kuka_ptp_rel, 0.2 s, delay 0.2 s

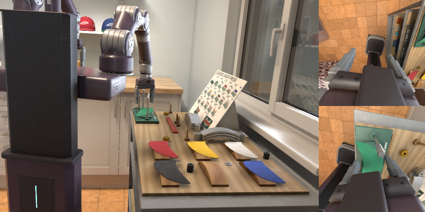R joints 4 50 27 66 -1 36 -36, 538 -222 95, 1 -1 -100, 55 -84 2, 78. L joints -10 14 9 116 0 40 10, 394 130 289, 0 0 -100, 0 -100 0, 94. Torso joints 850. Base. Camera -1018 -489 455, 96 11 -24, 13 -99 6

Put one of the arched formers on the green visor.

R: PTP_REL {A1 3.34, A2 -5.84, A3 1.39, A4 5.13, A5 0.24, A6 -0.39, A7 3.28}
L: PTP_REL {A1 -0.06, A2 0.05, A3 -0.01, A4 -0.06, A5 -0.02, A6 0.04, A7 0.07}
